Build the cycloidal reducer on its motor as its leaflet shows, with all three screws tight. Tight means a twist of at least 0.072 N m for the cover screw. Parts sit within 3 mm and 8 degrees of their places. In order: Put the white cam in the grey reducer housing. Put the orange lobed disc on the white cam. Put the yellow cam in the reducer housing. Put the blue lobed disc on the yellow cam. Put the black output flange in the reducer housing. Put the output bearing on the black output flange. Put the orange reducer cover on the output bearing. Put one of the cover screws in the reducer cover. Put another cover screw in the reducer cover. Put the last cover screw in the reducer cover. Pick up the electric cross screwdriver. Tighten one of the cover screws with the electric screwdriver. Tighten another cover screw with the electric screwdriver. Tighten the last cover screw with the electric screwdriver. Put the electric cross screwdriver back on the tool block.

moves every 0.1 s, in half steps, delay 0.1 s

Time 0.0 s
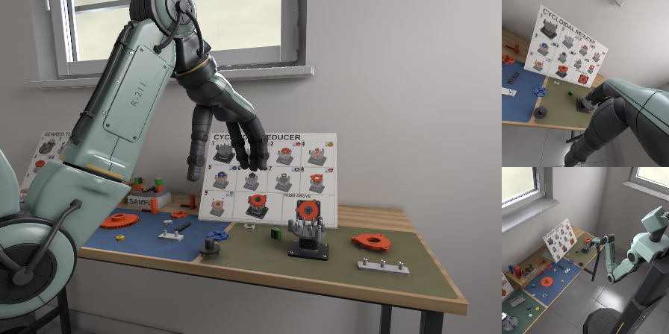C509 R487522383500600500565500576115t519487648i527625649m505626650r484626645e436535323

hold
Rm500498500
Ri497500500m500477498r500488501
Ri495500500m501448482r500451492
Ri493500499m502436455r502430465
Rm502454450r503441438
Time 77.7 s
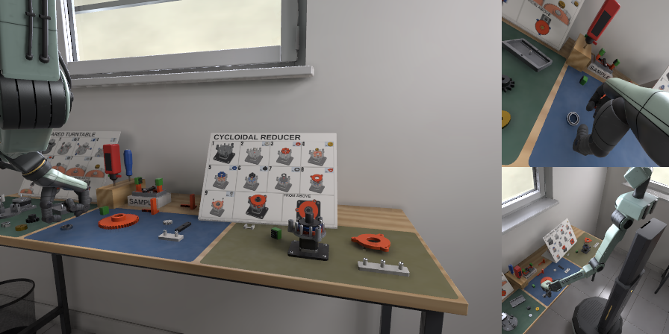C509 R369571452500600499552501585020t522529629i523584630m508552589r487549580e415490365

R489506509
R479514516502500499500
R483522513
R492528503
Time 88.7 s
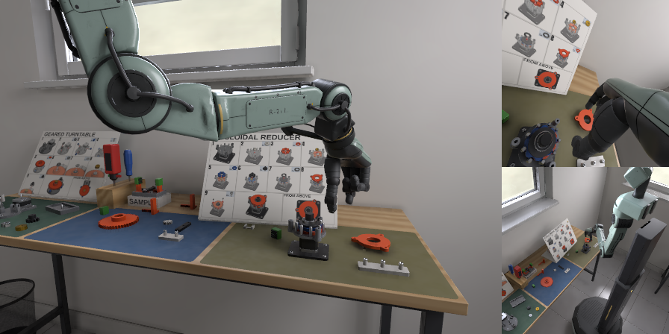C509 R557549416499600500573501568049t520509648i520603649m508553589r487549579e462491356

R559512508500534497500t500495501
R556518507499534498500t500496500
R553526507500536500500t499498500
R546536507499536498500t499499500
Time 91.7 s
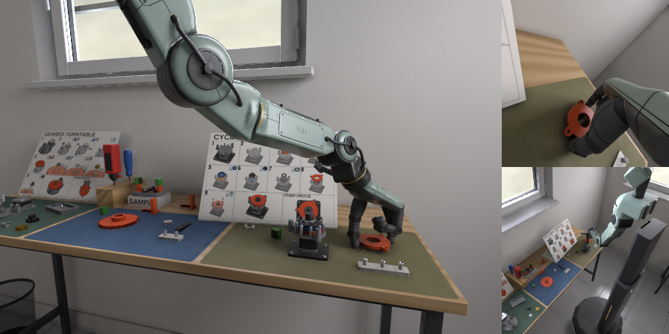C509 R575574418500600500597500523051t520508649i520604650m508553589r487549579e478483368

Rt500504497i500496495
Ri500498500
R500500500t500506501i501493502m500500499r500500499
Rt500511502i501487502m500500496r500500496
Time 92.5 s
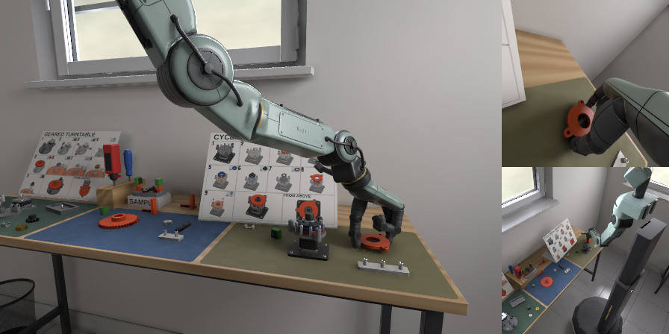C509 R575574418500600500597500523047t520510649i519599650m508553584r487549575e478483368

R500472500m500500496r500501497
R499462498
R496444498i502486499m500500496r500501497
R490428500
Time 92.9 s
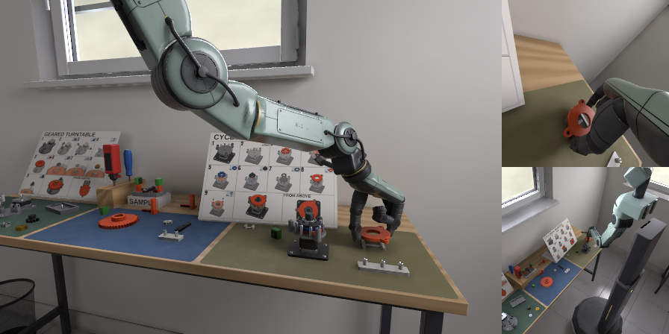C509 R575567418500600500597500523047t520510649i519599647m508553580r487550571e474485365

R476420498m500501497r500501497
R458422495
R438438492
R421456490r500501499
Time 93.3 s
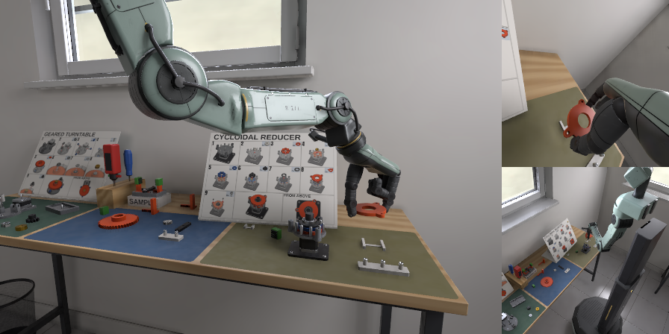C509 R568550417501600500597499523047t520511649i520599647m508554576r487551568e464489361

R410476488
R405492488
R407500488
R415502487
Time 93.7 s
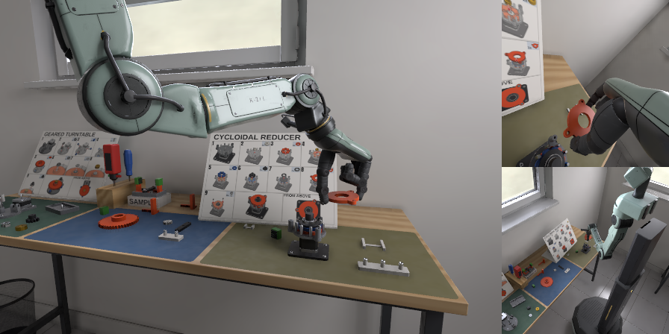C509 R549545415501600500597499523047t520511649i520599647m508554576r487551567e448494352

R430508491
R447514493
R470522498
R492528499
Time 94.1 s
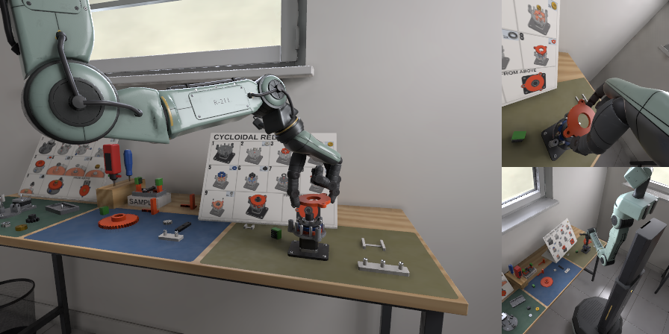C509 R535547413501600500597500523047t520511649i520599647m508554576r487552567e440495346

R500520500
hold
hold
hold
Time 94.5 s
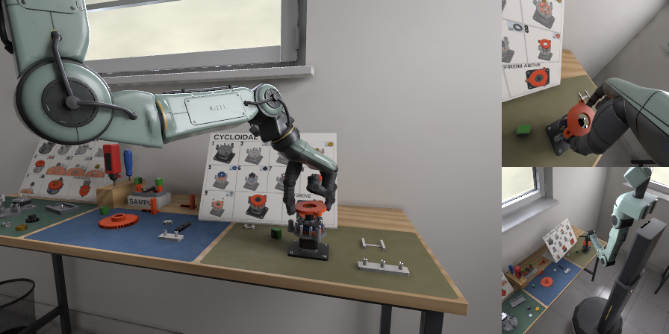C509 R534550413500600500597500523047t520511649i520599647m508554576r487552567e440495346

R502504499
R502512499
R500514500
R500512500
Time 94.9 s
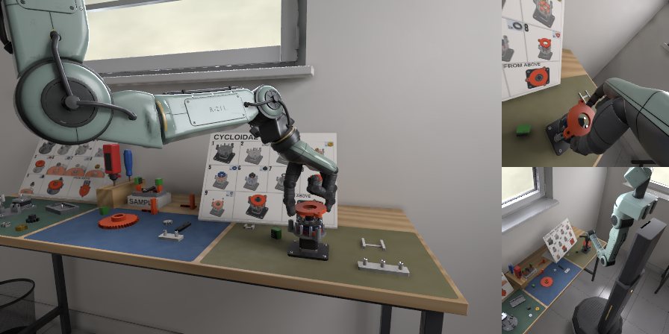C509 R535552412500600500597500523047t520511649i520599647m508554576r487552567e440495346

R500512500
R500512500
R500512500
R500512500
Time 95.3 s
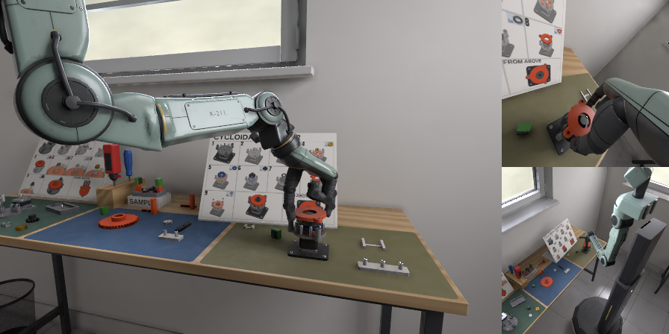C509 R535555412500600500597500523047t520511649i520599647m508554576r487552567e440495347

R500510500
R500510500
R500510500
R500508500
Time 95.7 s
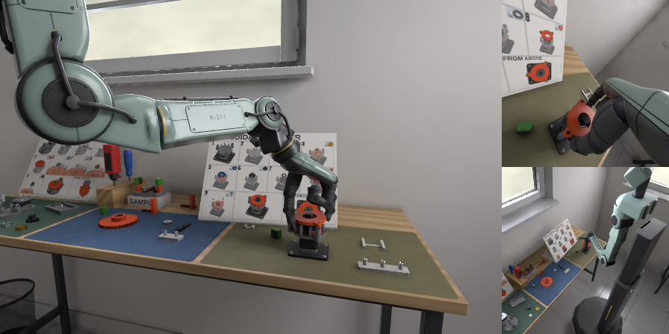C509 R535557412500600500597500523047t520511649i520599647m508554576r487552567e440495347

hold
hold
Rt501508500i501493500
Rt500499500i500499500
Ri500500501
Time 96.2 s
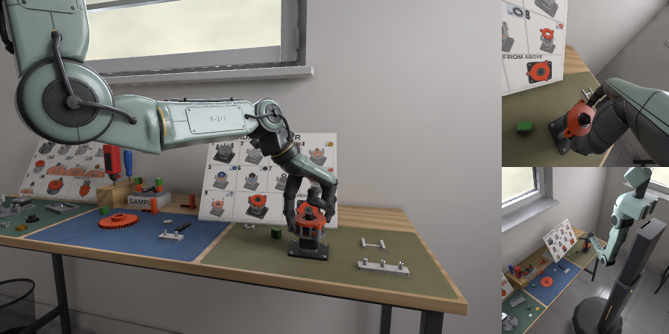C509 R535558412500600500597500523047t520510649i520600647m508554576r487552567e440495347

R500502500i500501502
Rt501500500i500501502
Rt500499501i500501502
Rt500496500i500503501
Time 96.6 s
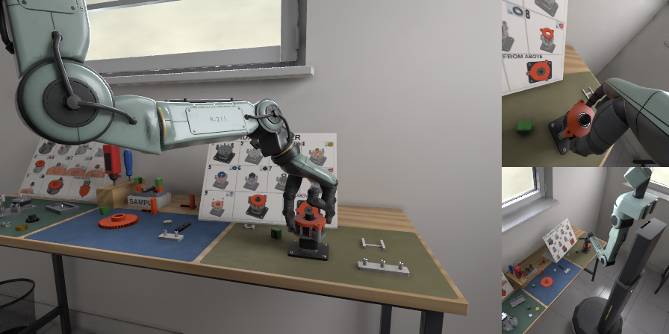C509 R535558412500600500597500523051t520508649i520602650m508554576r487552567e440495347

hold
Rt500499500i500502500m500499506r500498505
Rm500498509r500499506
R500496500t500501500m500498509r500499508
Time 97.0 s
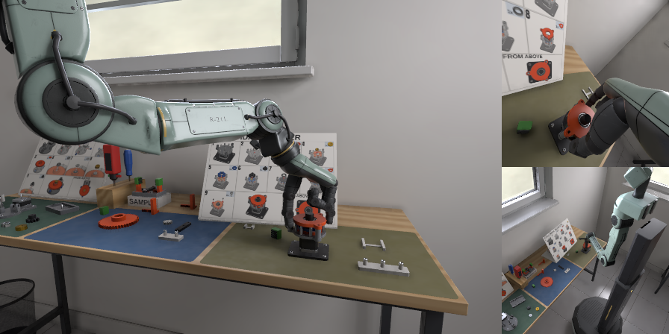C509 R535558412500600500597500523054t520506649i520605650m508552582r487550571e440495347

R500488500m500500507r500499507
R500476500
R500462500m500501503r500499503
R500464500
